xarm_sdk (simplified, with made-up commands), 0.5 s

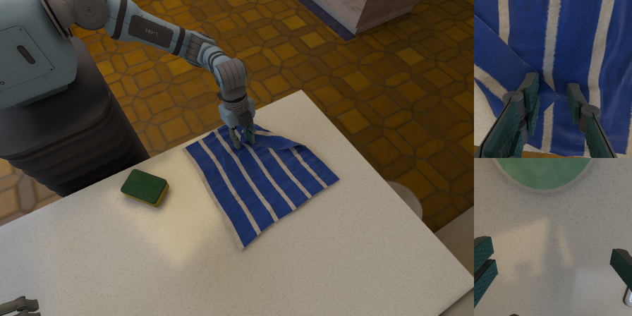R 553 -212 77, 0 0 -100, 0 -100 0, 120. L 383 432 6, 17 5 -98, 5 -100 -4, 32. Camera 758 193 678, -43 25 -87, 52 85 -1
right.set_servo_cartesian([553.0, -211.8, 77.0, 180.0, 0.1, 0.0])
right.set_gripper_position(850)
left.set_servo_cartesian([383.2, 432.3, 5.7, -177.5, -9.7, 2.6])
left.set_gripper_position(226)

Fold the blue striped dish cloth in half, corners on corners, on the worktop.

right.set_servo_cartesian([552.8, -211.8, 77.2, 180.0, 0.1, -0.1])
left.set_servo_cartesian([383.4, 432.4, -0.4, -177.5, -9.7, 2.6])
left.set_gripper_position(223)
